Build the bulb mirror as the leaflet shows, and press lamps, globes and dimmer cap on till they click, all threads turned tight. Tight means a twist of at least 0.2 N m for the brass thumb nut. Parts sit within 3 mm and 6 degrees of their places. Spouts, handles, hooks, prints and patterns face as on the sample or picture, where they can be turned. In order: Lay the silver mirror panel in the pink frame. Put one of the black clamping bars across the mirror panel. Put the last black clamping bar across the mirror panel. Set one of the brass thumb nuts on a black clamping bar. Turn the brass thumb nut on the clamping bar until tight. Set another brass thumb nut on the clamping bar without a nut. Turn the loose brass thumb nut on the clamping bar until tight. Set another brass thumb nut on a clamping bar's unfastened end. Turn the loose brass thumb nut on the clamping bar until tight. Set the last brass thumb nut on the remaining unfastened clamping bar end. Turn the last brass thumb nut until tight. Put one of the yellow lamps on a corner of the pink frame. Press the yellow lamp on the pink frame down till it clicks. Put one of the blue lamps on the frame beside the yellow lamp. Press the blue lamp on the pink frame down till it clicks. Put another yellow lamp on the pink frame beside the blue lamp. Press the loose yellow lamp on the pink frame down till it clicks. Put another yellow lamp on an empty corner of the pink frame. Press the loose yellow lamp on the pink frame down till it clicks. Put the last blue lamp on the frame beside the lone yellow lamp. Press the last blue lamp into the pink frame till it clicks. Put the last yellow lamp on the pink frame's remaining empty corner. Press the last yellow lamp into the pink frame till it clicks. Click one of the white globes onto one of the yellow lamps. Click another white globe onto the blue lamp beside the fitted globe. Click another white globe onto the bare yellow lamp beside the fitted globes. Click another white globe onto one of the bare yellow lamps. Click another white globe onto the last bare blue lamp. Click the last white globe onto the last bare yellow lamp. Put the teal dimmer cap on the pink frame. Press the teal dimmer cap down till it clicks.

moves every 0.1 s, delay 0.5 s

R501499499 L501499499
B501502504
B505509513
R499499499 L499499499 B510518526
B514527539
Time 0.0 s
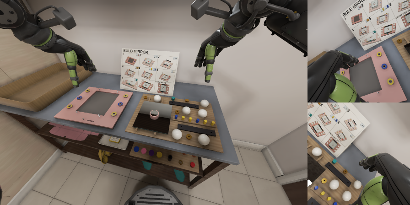C543 R545542338500600500505500600096t515488623i521606624m504606625r487607622l472604602e607524284 L436546338500600501495501400096t515512623i521394624m504394625r487393622l472396602e380534277 E502543

B517535551
B520542560
B523547567
B524549572
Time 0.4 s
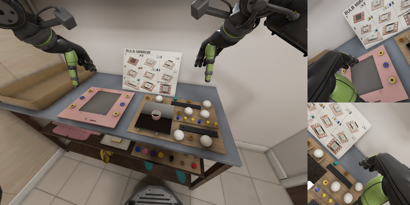C543 R545542338499600500504500600096t515488623i521606624m504606625r487607622l472604602e607524283 L436545338499600501495501400096t515512623i521394624m504394625r487393622l472396602e380534278 E502543

B524551574
B523550573
B523549571
B522546567
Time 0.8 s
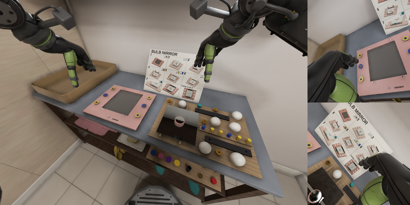C543 R544542338499600499504501600096t515488623i521606624m504606625r487607622l472604602e610524280 L436546338500600500495500400096t515512623i521394624m504394625r487393622l472396602e383534278 E502543

B520541559
B517534550
B513526539
B509518526
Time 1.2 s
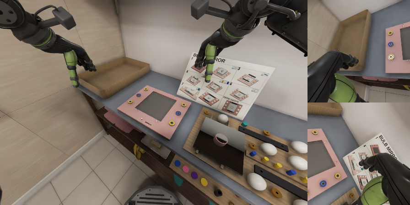C543 R545542338500600499504501600096t515488623i521606624m504606625r487607622l472604602e612524278 L436546337500600500495500400096t515512623i521394624m504394625r487393622l472396602e384534278 E502543

B505509513
hold
hold
hold
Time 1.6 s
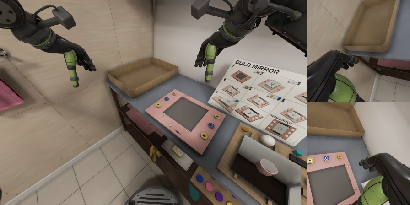C543 R545542338500600499504501600096t515488623i521606624m504606625r487607622l472604602e611524280 L437546337500600500495500400096t515512623i521394624m504394625r487393622l472396602e383534277 E502543

hold
hold
hold
hold
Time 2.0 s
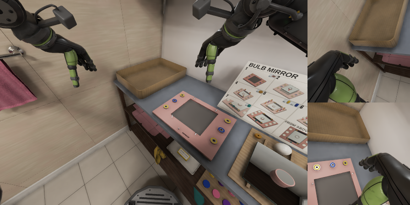C543 R546542338500600500505501600096t515488623i521606624m504606625r487607622l472604602e608524283 L437546337500600501495501400096t515512623i521394624m504394625r487393622l472396602e380534277 E502543

hold
hold
R501495499e500496500 L501495499e500496500
R500489499e500490500 L500489499e500490500
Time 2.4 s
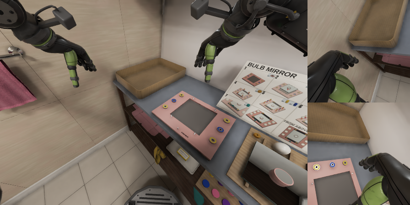C543 R545542338500600499504501600096t515488623i521606624m504606625r487607622l472604602e608524284 L436546338500600500495500400096t515512623i521394624m504394625r487393622l472396602e380534277 E502543

R500483499e500483500 L500482499e500483500
R500478499e499479500 L501477499e500479501
R501473499e498477501 L501473499e502477502
R501474499e499478501 L501474499e501478501
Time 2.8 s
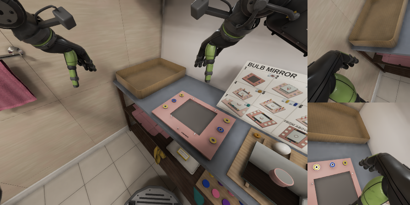C543 R545542338500600499504501600096t515488623i521606624m504606625r487607622l472604602e607524284 L436546338500600500495500400096t515512623i521394624m504394625r487393622l472396602e380534277 E502543

R501477498e500479500 L501477499e500479500
R500479498e500480500 L501479498e500480500
R500479499e500480500 L500479498e500480500
R501479499e500480500 L500479499e500480500
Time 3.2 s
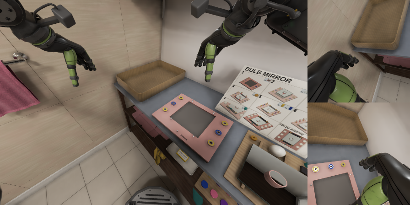C543 R545541338500600499504501600096t515488623i521606624m504606625r487607622l472604602e607525284 L436545338500600500495500400096t515512623i521394624m504394625r487393622l472396602e380535277 E502543

R501479499e500480500 L500479499e500480500
R501480499e500480500 L501479499e500480501
R500479499e500480501 L501479499e500480501
R501479499e500479501 L501479499e500479500
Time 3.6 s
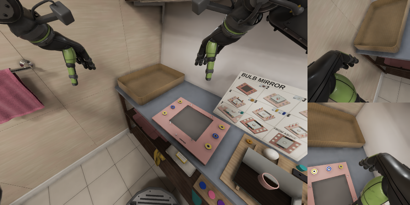C543 R545540338500600499504501600096t515488623i521606624m504606625r487607622l472604602e607524284 L436544338500600500495500400096t515512623i521394624m504394625r487393622l472396602e380535277 E502543

R501478498e500478500 L500477498e500478500
R501479498e500479500 L500479498e500479499
R500484498e501482500 L501484498e499482499
R500491499e501489501 L501491499e499489500
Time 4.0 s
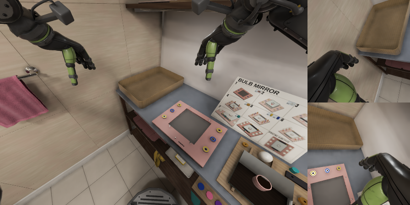C543 R545540338500600499504501600096t515488623i521606624m504606625r487607622l472604602e607524284 L436544338500600500495500400096t515512623i521394624m504394625r487393622l472396602e380535277 E502543

hold
hold
R501498498 L500498498
hold
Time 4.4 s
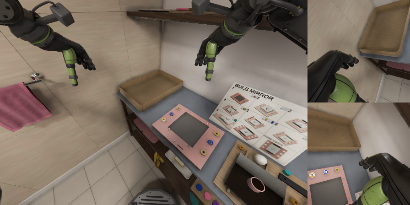C543 R545541338500600499505501600096t515488623i521606624m504606625r487607622l472604602e607524283 L436545337500600500495500400096t515512623i521394624m504394625r487393622l472396602e380535277 E502543

hold
E493502
E472507
E440516
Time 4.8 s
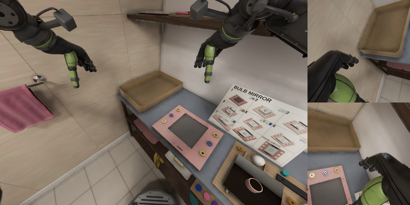C543 R545542338500600499505501600096t515488623i521606624m504606625r487607622l472604602e607524283 L436547338500600500495500400096t515512623i521394624m504394625r487393622l472396602e380535276 E502543

E407525
E384531
E376533
E384530
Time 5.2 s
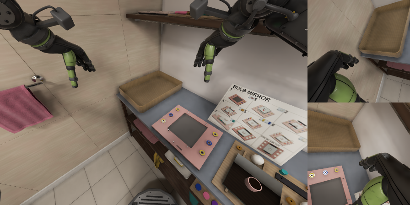C543 R543542339500600500503500600096t515488623i521606624m504606625r487607622l472604602e607524285 L435546336500600500497500400096t515512623i521394624m504394625r487393622l472396602e379534275 E502543

E409524
E444515
hold
hold
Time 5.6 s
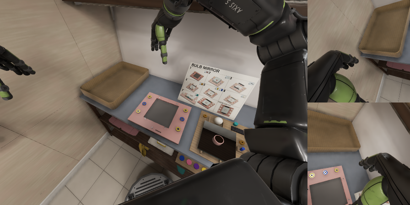C549 R497540348500600499464501593096t515488623i521606624m504606625r487607622l472604602e577522324 L398544304500600500536500407096t515512623i521394624m504394625r487393622l472396602e371532225 E479549

hold
hold
hold
hold
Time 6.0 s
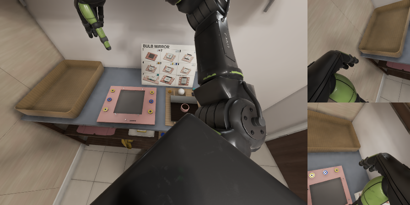C555 R455538341500600499432501573096t515488623i521606624m504606625r487607622l472604602e537520347 L378542263500600500568500426096t515512623i521394624m504394625r487393622l472396602e382531180 E457555

hold
Rr500499500
Ri501500500m501500500r500480501l501492504
Ri502500500m502500500r501448487l503463506
Rr502437457l507439486
Ri502500500r502457447l506446460
Rr502485460l505472455
Rr501499486l501496473
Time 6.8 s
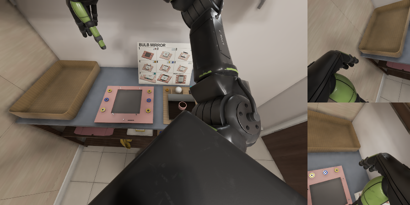C555 R452538340500600499431501572096t515488623i521606624m504606625r487606622l472604602e535520348 L378542261500600500569500428096t515512623i521394624m504394625r487393622l472396602e383530178 E456555

Rr500500498l500500491
Rr500500498
R501500499r500501497l500500498
R500501497498500501500r500500498
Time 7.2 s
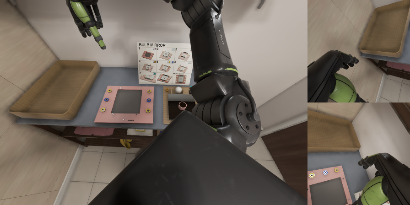C555 R452538340500600499431501572096t515488623i523605624m506606625r489540576l479539580e535520347 L378542261500600500569500428096t515512623i521394624m504394625r487393622l472396602e383530178 E456555

R498502495496500502500r500500499l500500498
R496504492494501504500r500500499l500500498
R494505489492501505500
R493506487490501505500
R491507484487501506500
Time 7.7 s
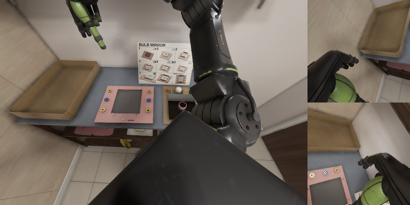C555 R452538340500600499431501572096t515488623i524605624m506606625r490540568l479538563e535520348 L378542261500600500569500428096t515512623i521394624m504394625r487393622l472396602e383530178 E456555

R490508481484502507500
R490508478482503507500
R490506476480503508500
R490505474477504508500e497521505
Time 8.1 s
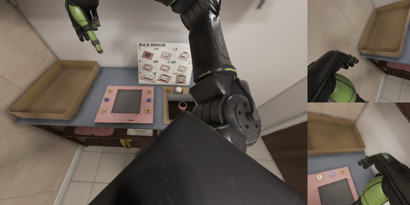C555 R450540336495599491431503573096t515488623i524605624m506606625r490540566l478539560e535522348 L378542261500600500569500428096t515512623i521394624m504394625r487393622l472396602e383530178 E456555

R491503473474505507500
R492501471471506506500
R493497471468507505500
R494495471465508504500e499525503
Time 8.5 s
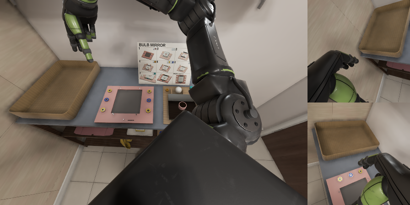C555 R445543327485594468433514573096t515488623i524605624m506606625r490540566l478539560e534527350 L378542261500600500569500428096t515512623i521394624m504394625r487393622l472396602e383530178 E456555

R496491473463509503500e500529503
R498488476460509501500e502529502
R499484479457509499500e504530501
R501482484455509496500e505531500
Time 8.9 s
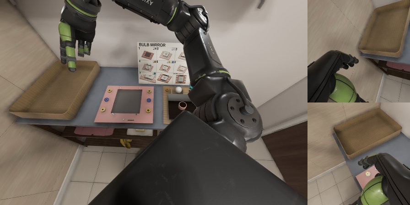C555 R440544314472573437436534569096t515488623i524605624m506606625r490540566l478539560e533535352 L378542261500600500569500428096t515512623i521394624m504394625r487393622l472396602e383530178 E456555

R503479489453508494500e504530498
R504477496450508492500e508531497
R505479503448507490500e509532495
R506480510447505488500e510532494
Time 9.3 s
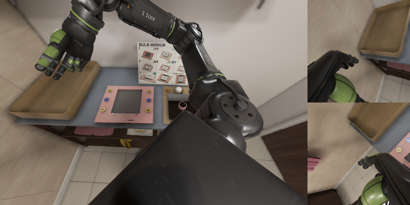C555 R437539301460528413442566548096t515488623i524605624m506606625r490540566l478539560e534547353 L378542261500600500569501428096t515512623i521394624m504394625r487393622l472396602e383530178 E456555

R508481516445503486500e511532492
R509485523443502485500e513532490
R509490528441500484500e515531489
R510495533440498484500e516531487
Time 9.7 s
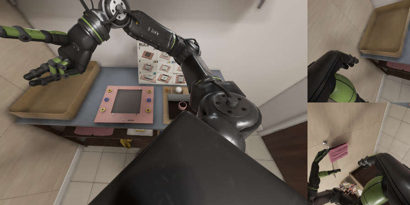C555 R436528297447469421452588497096t515488623i524605624m506606625r490540566l478539560e536560352 L378542261500600500569501428096t515512623i521394624m504394625r487393622l472396602e383530178 E456555

R512501536440496485500e518529485
R513507538439494487500e519527484
R513513539438493488500e520526483
R515518539438493490500e521524481
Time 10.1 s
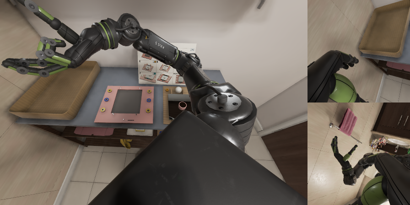C555 R438519305432433468467566432096t515488623i524605624m506606625r490540566l478539560e542573349 L378542261500600500569500428096t515512623i521394624m504394625r487393622l472396602e383530178 E456555

R516523538438492492500
R518529536436492494500
R519533533437494496500e525516479
R521537531438495499500e526512479
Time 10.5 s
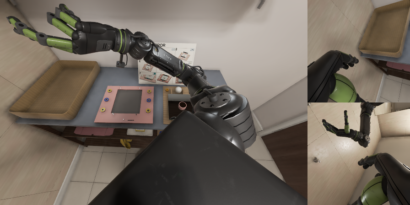C555 R442519323417449523480489403096t515488623i524605624m506606625r490540566l478539560e550585343 L378542261500600500569500428096t515512623i521394624m504394625r487393622l472396602e383530178 E456555

R523540528438497501500e526510478
R525543525439500503500e525508477
R526551525437504503500e523507476
R523557522442508499500e514511478
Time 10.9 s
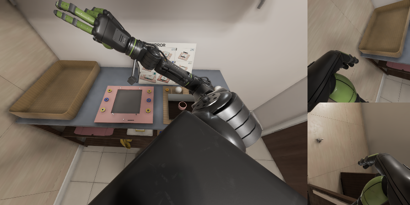C555 R449532341409495541483415451096t515488623i524605624m506606625r490540566l478539560e561594334 L378542261500600500569500428096t515512623i521394624m504394625r487393622l472396602e383530178 E456555

R516558515454508493500e501516482
R511556506468505486500e491520484
R512551501480501480500e487521483
R519540500491498479500e489518482
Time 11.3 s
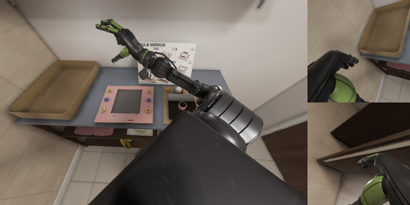C555 R458551353407527524484410540096t515488623i524605624m506606625r490540566l478539560e572598324 L378542261500600500569500428096t515512623i521394624m504394625r487393622l472396602e383530178 E456555

R529531503498497480500e495515481
R538526507503498480500e499513479
R543523508506498480500e501510479
R545523507506497481500e502509479
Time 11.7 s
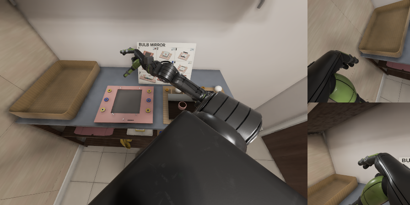C555 R466577360412547507486460591096t515488623i524605624m506606625r490540566l478539560e574605316 L378542261500600500569500428096t515512623i521394624m504394625r487393622l472396602e382530178 E456555

R545522504504496482500e503508479
R544521500504495483500e503506479
R544520496503494484500e503505479
R543519493502494485500e503505480
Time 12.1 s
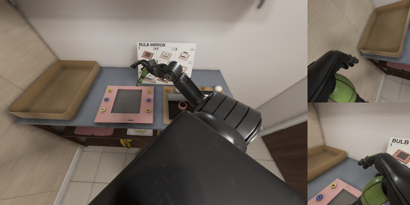C555 R479593361430572501473472592096t515488623i524605624m506606625r490540566l478539560e572612307 L378542261500600500569500428096t515512623i521394624m504394625r487393622l472396602e383530178 E456555

R541517491502493486500e503504481
R539515489502492487500e503503482
R538514488501492488500e503502482
R536513487501493489500e503501483
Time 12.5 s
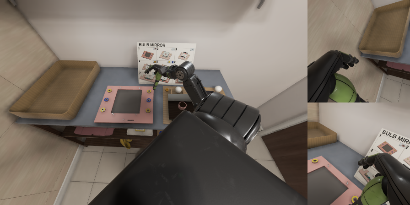C555 R499604363452588504461475588096t515488623i524605624m506606625r490540566l478539560e573615297 L378542261500600500569500428096t515512623i521394624m504394625r487393622l472396602e382530178 E456555

R533511487501493490500e503500484
R530510486500492491500e502500486
R528508486500493492500e502499487
R525507487500494493500e502499488
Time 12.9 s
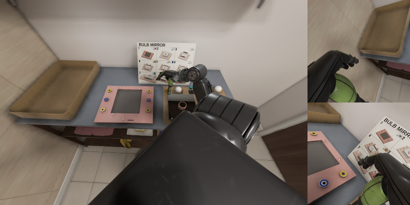C555 R518612359471596502447482583096t515488623i524605624m506606625r490540566l478539560e574617288 L378542261500600500569500428096t515512623i521394624m504394625r487393622l472396602e382530178 E456555

R523506488500494494500e502499489
R520505488500494495500e502499491
R517503490500495495500e502499492
R513502491500496496500e501499494
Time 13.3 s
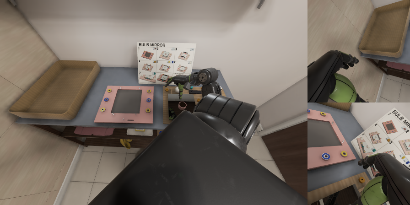C555 R533618354486599501436490576096t515488623i524605624m506606625r490540566l478539560e575618280 L378542261500600500569501428096t515512623i521394624m504394625r487393622l472396602e382530178 E456555

R510502493499497497500e501499495
R508501495500498498500e501500496
R506500496e501500497
R503500498e500500499
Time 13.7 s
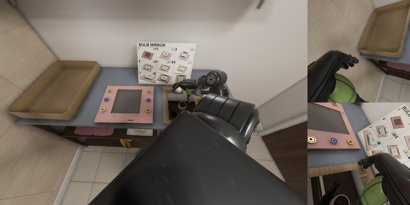C555 R543621348495600500428496569096t515488623i524605624m506606625r490540566l478539560e576618275 L378542261500600500569501428096t515512623i521394624m504394625r487393622l472396602e382530178 E456555

hold
hold
hold
R500503499500499500500t500509501i500488501m500491500
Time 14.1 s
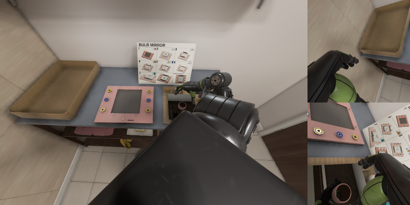C555 R548622345499600500425499566096t515488623i524605624m506606625r490540566l478539560e576617272 L378542261500600500569501428096t515512623i521394624m504394625r487393622l472396602e382530178 E456555

R500508499t500512501i500485501m500488500
R500514499t500513501i500487500m500488500
R500519499499500499500t500512500i500490500m500488500
R501520499t500506500i500495500m500490500
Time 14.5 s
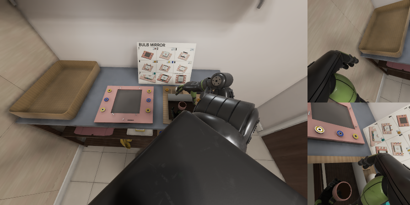C555 R549622345500600500425500566096t515488623i524605624m506606625r490540566l478539560e576617272 L378542261500600500569501428096t515512623i521394624m504394625r487393622l472396602e382530178 E456555

R500517500500499500500t500505500i500496500m500495500
R500511500t500506500i500497500m500498500
R500506500t501524498i499489499m500490498r500500498l501501498e503497495
Rt500509500i500495500m500495499r500500499l501500499e505497497
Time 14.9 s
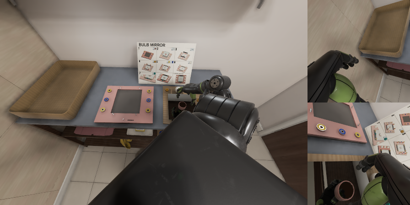C555 R549627345500600500424500565077t515501624i524590625m506594625r490540566l478539560e575618269 L378542261500600500569501428096t515512623i521394624m504394625r487393622l472396602e382530178 E456555

Rt500496500i500503500m501500500r500500501l501500500
Rl500500501
Rr500500501
hold
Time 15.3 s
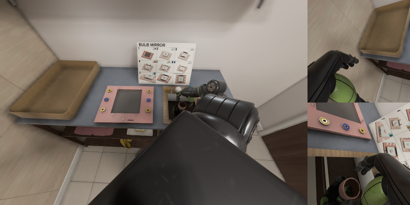C555 R549633345500600499423501564062t515509624i524584625m506586625r490540566l478539560e573619266 L378542261500600500569501428096t515512623i521394624m504394625r487393622l472396602e382530178 E456555

hold
R501499500
hold
R501499500501501500500
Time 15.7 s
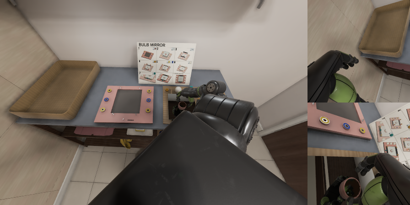C555 R549633345500600499423501564059t515511624i524584625m507584625r490540566l479539560e575618265 L378542261500600500569501428096t515512623i521394624m504394625r487393622l472396602e382530178 E456555

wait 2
R500500500
R500501501
R500503502
R500504502
R500505502
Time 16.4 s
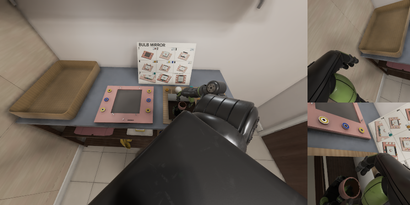C555 R549633345500600500424500565061t515509624i524585625m507584625r490540566l479539560e574618265 L378542261500600500569501428096t515512623i521394624m504394625r487393622l472396602e382530178 E456555

R501505502
R501504502
R500504502
R500505502
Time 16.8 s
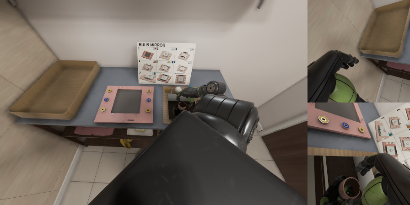C555 R549634345500600500424500565061t515509624i524585625m507584625r490540566l479539560e574618265 L378542261500600500569501428096t515512623i521394624m504394625r487393622l472396602e382530178 E456555

R501505501
R500504501
R500504501
R500505500e506496498
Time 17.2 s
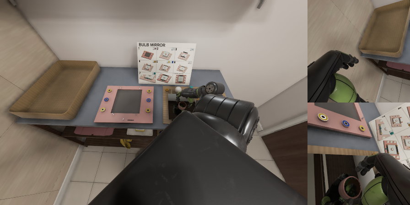C555 R549636346500600500424500565061t515509624i524585625m507584625r490540566l479539560e574618265 L378542261500600500569501428096t515512623i521394624m504394625r487393622l472396602e382530178 E456555

R500505500e510494497
R501505500e508495498
R501505500e503497498
R500505499
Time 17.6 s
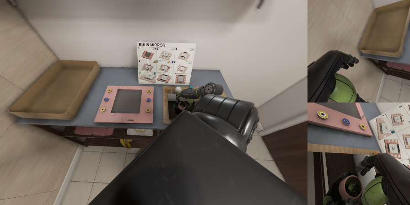C555 R549639347500600500424500565061t515509624i524585625m507584625r490540566l479539560e573618265 L378542261500600500569501428096t515512623i521394624m504394625r487393622l472396602e382530178 E456555

R500504500
R500504500
R500499500
Rm499501500
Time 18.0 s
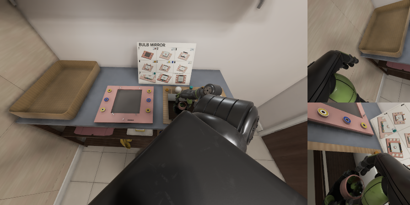C555 R549641347500600500424500565061t515509624i524585625m507584625r490540566l479539560e576617263 L378542261500600500569501428096t515512623i521394624m504394625r487393622l472396602e382530178 E456555

hold
R501500500
hold
hold
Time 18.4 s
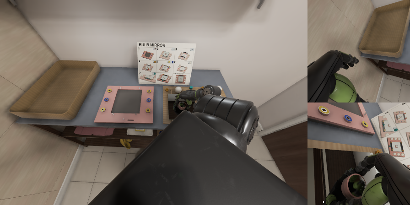C555 R549643347500600501424500565061t515509624i524585625m507584625r490540566l479539560e576617263 L378542261500600500569501428096t515512623i521394624m504394625r487393622l472396602e382530179 E456555

R500499500t500505500i500495500m500495500
R500498500
Rt500505500i500495500
Rt500504500i500495500m500496500
